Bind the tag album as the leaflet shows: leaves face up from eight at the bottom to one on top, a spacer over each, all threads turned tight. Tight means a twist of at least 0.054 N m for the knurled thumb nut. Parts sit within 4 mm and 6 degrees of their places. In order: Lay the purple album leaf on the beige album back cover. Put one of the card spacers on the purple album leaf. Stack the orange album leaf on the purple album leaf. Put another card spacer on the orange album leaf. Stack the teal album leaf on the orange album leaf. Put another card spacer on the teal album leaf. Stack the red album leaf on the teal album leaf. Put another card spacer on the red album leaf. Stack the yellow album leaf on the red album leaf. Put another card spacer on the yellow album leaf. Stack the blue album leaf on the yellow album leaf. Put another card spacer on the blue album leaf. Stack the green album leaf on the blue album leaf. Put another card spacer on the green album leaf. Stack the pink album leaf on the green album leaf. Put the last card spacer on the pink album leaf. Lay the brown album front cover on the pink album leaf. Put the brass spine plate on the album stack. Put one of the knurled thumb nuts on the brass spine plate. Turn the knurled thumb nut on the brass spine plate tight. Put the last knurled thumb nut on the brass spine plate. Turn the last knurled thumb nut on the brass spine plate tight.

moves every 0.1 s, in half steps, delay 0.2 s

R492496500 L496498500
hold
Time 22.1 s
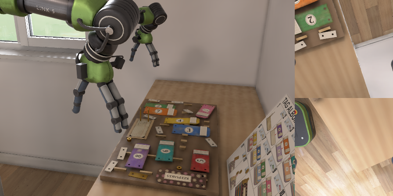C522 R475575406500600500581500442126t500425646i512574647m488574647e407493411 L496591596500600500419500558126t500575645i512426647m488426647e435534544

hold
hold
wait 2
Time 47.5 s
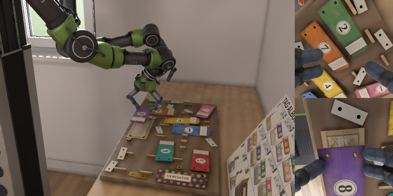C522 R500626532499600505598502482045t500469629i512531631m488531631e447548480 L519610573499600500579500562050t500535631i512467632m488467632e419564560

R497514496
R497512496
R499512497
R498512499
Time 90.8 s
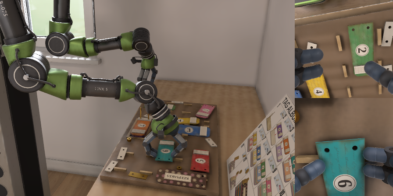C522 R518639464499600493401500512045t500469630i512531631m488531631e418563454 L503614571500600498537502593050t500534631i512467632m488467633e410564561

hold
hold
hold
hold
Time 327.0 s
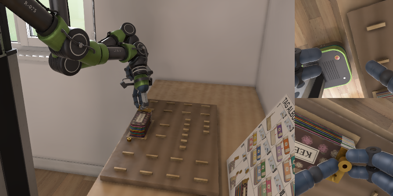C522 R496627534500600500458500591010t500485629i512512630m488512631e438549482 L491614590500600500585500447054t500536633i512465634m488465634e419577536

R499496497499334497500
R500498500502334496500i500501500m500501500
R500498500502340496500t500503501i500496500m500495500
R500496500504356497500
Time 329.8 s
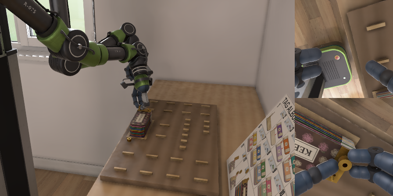C522 R496627535499600501451498587011t500485628i512513630m488513630e437551481 L491614590500600500585500447054t500536633i512465634m488465634e419577536

R501496498502334496500
R500496500502336496500t500498501i500498501m500497500
R499496502502348496500i500496501m500495500
R499496502503372495500t500498501
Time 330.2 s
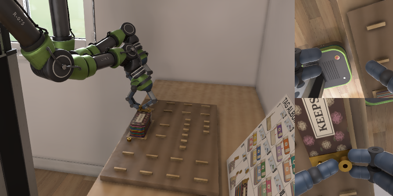C522 R496627535498600500402498519011t500485628i512513630m488513630e428563469 L490614590500600500585500447054t500536633i512465634m488465634e419577536

R502496501505446496500t500499501i500495500m500495500
R501498498504528497500i500499500m500500499
R501498498503596499500t500504498i500497498m500498498
R499500497500636500500t500508495i500495496m500496497
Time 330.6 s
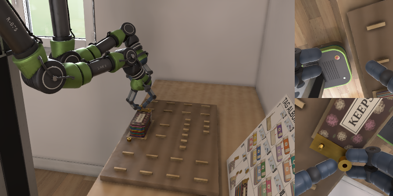C522 R496627535499600499413499451009t500483629i512511631m488509631e425568460 L490614590500600500585500447054t500536633i512465634m488465634e419577536

R502498496499656497500t500510494i500493495m500493496
R500496496499664497500
R500494496497668496500i500494497m500493496
R498494495497668496500t500507497i500494498m500493497
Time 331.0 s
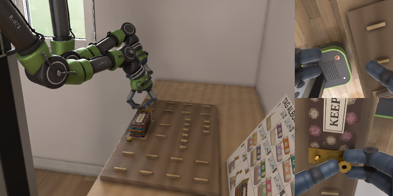C522 R496627535498600500400498507004t500487627i512508629m488508629e427564467 L491614590500600500585500447054t500536633i512465634m488465634e419577537

R498494495496658498500t500503499i500497499m500497499
R497494494496640500500t500500499i500501500m500501500
R497494494496576500500t500499500i500502500m500502500
R498494495496486500500t500498500i500503500m500503500
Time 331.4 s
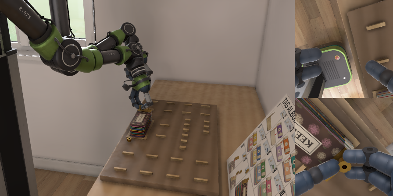C522 R496627535500600502442498582004t500487628i512508629m488508629e436553479 L490614590500600500585500447054t500536633i512465634m488465634e419577536

R499496497497408501500
R496498498499362502500t500499499i500501499
R499496497500344500500
R499496497499338497500
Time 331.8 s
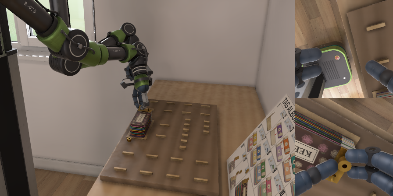C522 R496627534500600501455499589009t500484628i512511630m488511630e438550482 L491614590500600500585500447054t500536633i512465634m488465634e419577536

R501496498500334496500
R500498500500334496500t500498502i500501502m500500501
R500498500502344496500t500502503i500497502m500496501
R500496500504360497500i500502501
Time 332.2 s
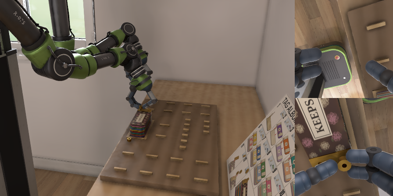C522 R496627535498600500403498525010t500484627i512511629m488511630e429562470 L490614590500600500585500447054t500536633i512465634m488465634e419577536

R500496500504422497500t500504501m500495500
R501498498504504497500m500501500
R499498497503578499500t500504498i500495499m500497498
R499500497501626498500t500507495i500492497m500494496
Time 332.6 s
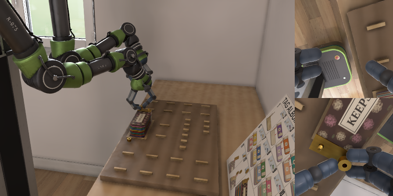C522 R496626535499600499412499453008t500485630i512512630m488508631e425568461 L491614590500600500585500447054t500536633i512465634m488465634e419577537

R499498497501652498500t500509493i500490496m500491494
R500498496499662497500
R500496496499666497500t500509495m500492496
R498494495497666496500
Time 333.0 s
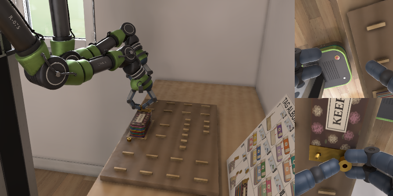C522 R496627535498600500401498512003t500488628i512509629m488507629e428563469 L491614590500600500585500447054t500536633i512465634m488465634e419577537

R498494495497660496500t500505497i500495498m500497499
R497494496496646498500t500501500i500499500m500501500
R497494496496600498500t500499500i500501500m500503500
R497494496498514499500t500498500i500502500m500504500
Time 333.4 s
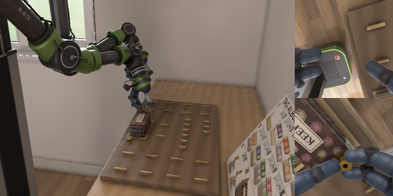C522 R496627534499600501437498578002t500488628i512509630m488504629e435554478 L491614590500600500585500447054t500536633i512465634m488465634e419577536

R499496497498430499500t500497499i500503500m500504500
R498498499499372502500
R498496499500346500500
R499496497498338499500t500501500
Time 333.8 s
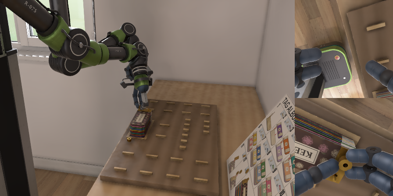C522 R496627534500600501460499592008t500485628i512512630m488508629e438549482 L491614590500600500585500447054t500536633i512465634m488465634e419577536

R501496498499334497500
R500498500502334496500
R500498500502338496500t500503502i500496501m500497502
R499496502505354496500t500498501m500497501
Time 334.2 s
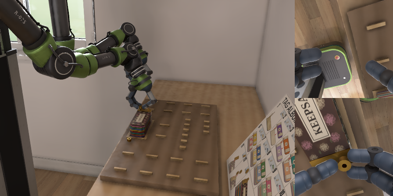C522 R496627535498600500405498532010t500485628i512513630m488510629e429561471 L490614590500600500585500447054t500536633i512465634m488465634e419577536

R502496501505398496500t500498501i500495500m500502501
R503498499505480496500t500501500i500499500m500499500
R501498498504556497500t500506497i500497497m500497498
R499498497503614499500t500510495i500494496m500493496
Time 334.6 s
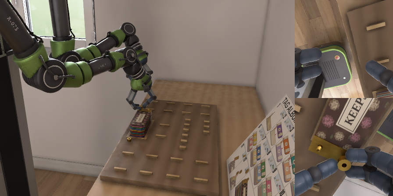C522 R495627535499600498411498455008t500484629i512510631m488509631e425567461 L491614590500600500585500447054t500536633i512465634m488465634e419577536

R501498498501646498500t500509495i500494496m500493496
R501496498499660497500t500507497i500496498m500494497
R499496497497666496500t500507496i500495498m500493497
R497494496497666496500t500508495i500494497m500493496
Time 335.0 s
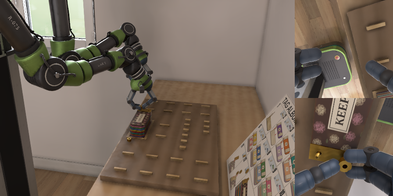C522 R496627534498600500400498495004t500487628i512509630m488508630e426565465 L491614590500600500585500447054t500536633i512465634m488465634e419577537

R497494496496664498500t500506496i500495497m500494497
R498494495496650498500t500502499i500498499m500498499
R497494494496630500500t500499500i500501500m500501500
R497494494496590500500t500498500i500502500m500503500
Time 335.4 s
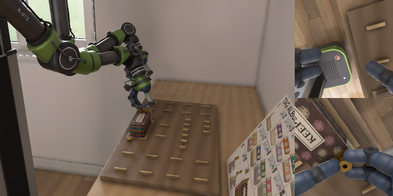C522 R496627534499600502440498580004t500488628i512509630m488508630e437552481 L491614590500600500585500447054t500536633i512465634m488465634e419577536

R497494494497552501500t500497500i500504500m500504500
hold
hold
Rt500501500
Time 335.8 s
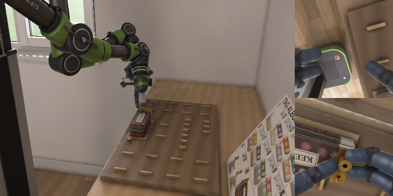C522 R496627534500600500484500599010t500485628i512512630m488511630e443543486 L491614590500600500585500447054t500536633i512465634m488465634e419577536

hold
R496500498500492500500
R498500499500450500500
R498500499502402501500
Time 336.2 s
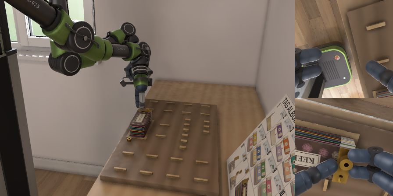C522 R496626534500600500486500599011t500485628i512513630m488512630e443543486 L490614590500600500585500447054t500536633i512465634m488465634e419577536

R498500499500364500500
R497498496500344500500i500501500m500502500
R499496497499336497500
R499496497499334497500m500502500
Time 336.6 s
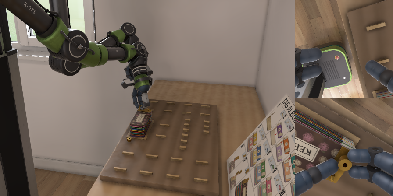C522 R496627534499600501450499586011t500485628i512513630m488512630e437551481 L491614590500600500585500447054t500536633i512465634m488465634e419577536

R500496500500334496500i500501500
R500496500502336496500t500503501i500497500m500496500
R499496502505350496500t500499501i500496500
R502496501505378496500i500496501m500496501
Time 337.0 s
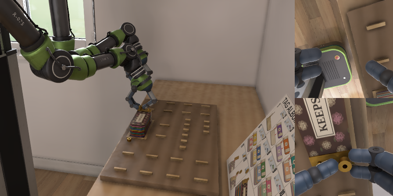C522 R496627534498600499401498517012t500485628i512514630m488514630e428563468 L490614590500600500585500447054t500536633i512465634m488465634e419577536

R500498500505454496500i500496500m500495500
R501498498502534496500i500495500m500495500
R499498497501602498500t500503499i500499499m500499499
R499498497500640500500t500506497i500497498m500497498
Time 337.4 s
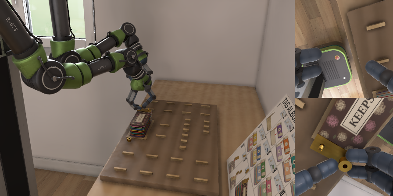C522 R496627535499600499413499451009t500484629i512510631m488510631e425568460 L491614590500600500585500447054t500536633i512465634m488465634e419577536

R501498498501658498500t500510494i500495496m500495495
R502496496499664497500t500510493i500494496m500493495
R500496496497666496500t500509495i500494497m500492496
R498494495497668496500t500508496m500493497
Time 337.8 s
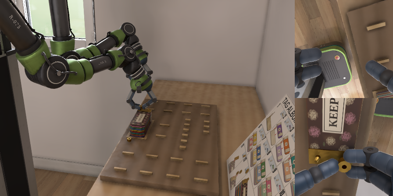C522 R495627534498600500400498510005t500487628i512508629m488509630e427564467 L491614590500600500585500447054t500536633i512465634m488465634e419577537

R498494495496656498500t500503499i500498499m500497499
R497494494496638500500t500499500i500501500m500501500
R498494495496568500500t500498500i500502500m500502500
R500494496496478500500t500497500i500503500m500503500
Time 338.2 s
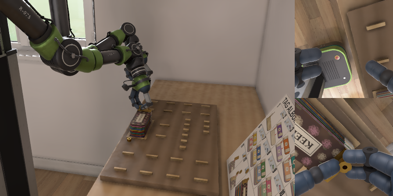C522 R495627534500600502444498583004t500487628i512508629m488508630e436553479 L490614590500600500585500447054t500536633i512465634m488465634e419577536

R499496497497402501500
R497496496500360500500
R497496496500342500500t500501500
R499496497499336497500t500502499
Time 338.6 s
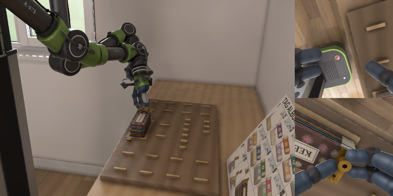C522 R496627534499600501453499588010t500484628i512511629m488511630e438550482 L491614590500600500585500447054t500536633i512465634m488465634e419577536

R500498500499334497500i500501500m500501500
R500498500502334496500t500500501i500500501m500499500
R501496503502344496500t500498502i500496501m500496501
R500496500505364496500i500496501
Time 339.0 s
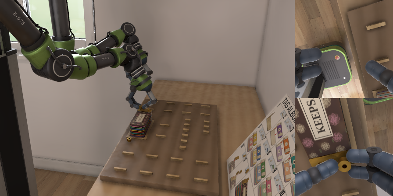C522 R496627534498600500403498523010t500485628i512512629m488512630e429563469 L490614590500600500585500447054t500536633i512465634m488465634e419577536

R502496501505430496500i500495500m500495500
R501498498504512497500i500500499m500495500
R501498498501584498500t500502499i500498499m500499499
R499498497501630498500t500506496i500496497m500497497
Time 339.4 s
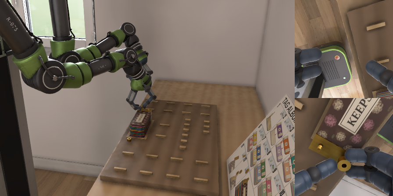C522 R496627535499600499412499452009t500483630i512509631m488509631e425568460 L491614590500600500585500447054t500536633i512465634m488465634e419577537

R502498496499654497500t500510494i500493496m500494495
R502496496499664497500t500510494i500493496m500493495
R500494496497666496500m500493496
R498494495497666496500t500508496
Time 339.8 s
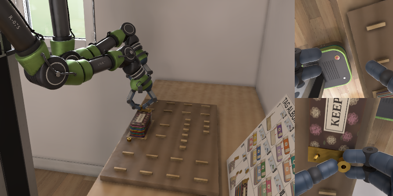C522 R495627534498600500400498503005t500486628i512507629m488507630e427565466 L491614590500600500585500447054t500536633i512465634m488465634e419577537

R498494495496660498500t500504498i500496498m500496498
R498494495496644498500t500501500i500499500m500499500
R497494494496592500500t500499500i500501500m500501500
R498494495497504501500t500497500i500503500m500503500
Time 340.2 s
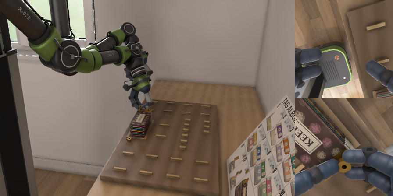C522 R496627534499600502439498579004t500486628i512507629m488507630e435554479 L491614590500600500585500447054t500536633i512465634m488465634e419577536

R497496496499424502500
R497498496500370500500
R498496499501346498500t500500499i500501500
R499496497499336497500t500503499
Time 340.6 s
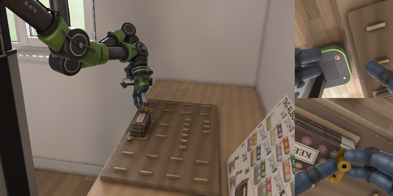C522 R496627534499600501458499591009t500484628i512510630m488510630e438549482 L491614590500600500585500447054t500536633i512465634m488465634e419577536

R501496498499334497500i500500499
R500498500500332496500t500502500
R499498502502340496500t500497502i500496501m500496501
R499496502505356496500i500497501m500501501
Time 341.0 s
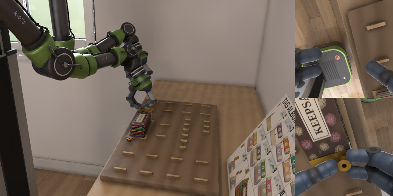C522 R496627534498600500405498530009t500485627i512511630m488510630e429562470 L490614590500600500585500447054t500536633i512465634m488465634e419577536

R502496501t500501500i500501500m500501500
R503496499504488497500t500506497i500499498m500498498
R501498498501564498500t500510495i500495496m500494496
R499498497501620498500t500509495m500493496
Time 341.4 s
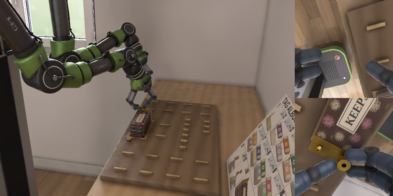C522 R495627535499600499411498454010t500483629i512510631m488510631e425568461 L490614590500600500585500447054t500536633i512465634m488465634e419577536

R499498497501648498500t500505499i500496499m500495498
R499496497500660496500t500504498i500496499m500494498
R500496496499666497500t500506497m500494497
R498496495497666496500t500507496i500495497m500493496
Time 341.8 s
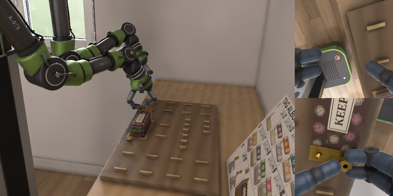C522 R496627534498600500400498497004t500488627i512509629m488509629e427565465 L491614590500600500585500447054t500536633i512465634m488465634e419577537

R497496496496664498500t500505497i500496498m500495497
R497496496496650498500t500501500i500499500m500499500
R497494494496626500500t500499500i500501500m500501500
R497494494496586500500t500498500i500503500m500503500
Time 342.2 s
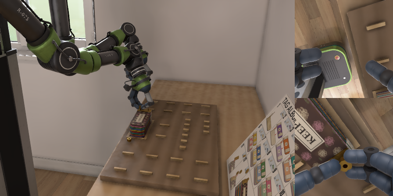C522 R496627534499600502434498575004t500488627i512509629m488508629e434555478 L490614590500600500585500447054t500536633i512465634m488465634e419577536

R497496494t500497500i500503500m500503500
Rt500498500
hold
Rt500502500
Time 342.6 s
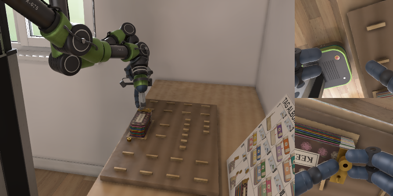C522 R496627534501600500483500598009t500485628i512511629m488511630e442544486 L491614590500600500585500447054t500536633i512465634m488465634e419577536

hold
R496498498500490500500
R498498499502446501500
R498500499502398501500m500499499
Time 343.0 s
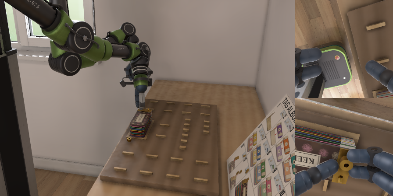C522 R496626534500600500486500599010t500486628i512512630m488513630e443543486 L490614590500600500585500447054t500536633i512465634m488465634e419577536

R499498497500360500500
R499498497500344500500
R499496497499336497500
R498498499499334497500
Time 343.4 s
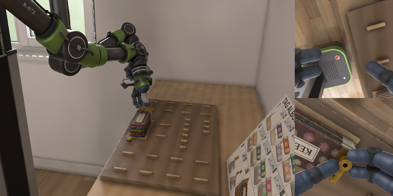C522 R496627534499600501448498585009t500486628i512512630m488512630e437552481 L491614590500600500585500447054t500536633i512465634m488465634e419577536

R498498499500334496500t500500499
R500498500502338496500t500498501i500496501m500496501
R500496500502352496500t500498502m500501501
R502496501503384495500i500496501
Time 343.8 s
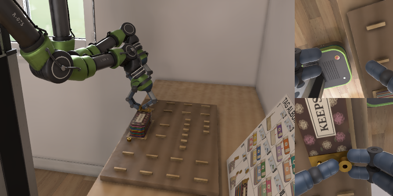C522 R496627534497600500401498514010t500486628i512512630m488512629e428563468 L491614590500600500585500447054t500536633i512465634m488465634e419577536

R500496500503462495500t500499501i500495500
R501498498504542497500t500502499i500498499m500498499
R499498497503606499500t500506496i500496497m500494498
R499498497500642500500t500510494i500493495m500491496
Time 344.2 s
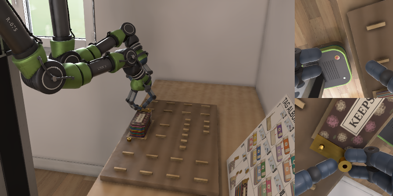C522 R496627534500600499413499451010t500484630i512509631m488512630e425568460 L490614590500600500585500447054t500536633i512465634m488465634e419577536

R501498498499658497500t500509495m500491496
R501496498499666497500
R500494496497668496500t500508496
R500494496497668496500t500507497i500496498m500493497
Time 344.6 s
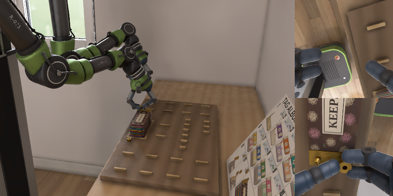C522 R495627534498600500401498511003t500487627i512506629m488509630e427564467 L491614590500600500585500447054t500536633i512465634m488465634e419577537

R498494495495656497500t500503499i500498499m500497499
R498494495494636499500t500499500i500501500m500501500
R501494494496560500500t500498500i500502500m500502500
R500494496497472501500t500497500i500503500m500503500
